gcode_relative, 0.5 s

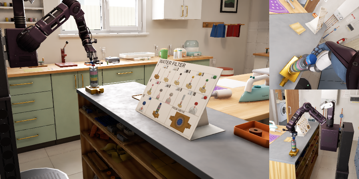R 453 -98 207, -1 -1 -100, 6 -100 1, 38, tips 13 14 105, 20 64 105, 5 64 105, -9 36 47, -18 35 43. Base. Camera -121 -1652 419, 48 84 -24, 87 -50 -1

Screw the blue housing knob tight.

G91 G1 X0.2 Y-0.3 Z-0.4 A0.0 B0.0 C3.4 S45.1
M100 (thumb) -0.8 -2.4 -0.1
M100 (index) -0.1 1.0 0.0
M100 (middle) 0.0 1.8 -0.2
M100 (ring) 0.4 -2.8 5.6
M100 (little) -0.8 -0.1 4.5
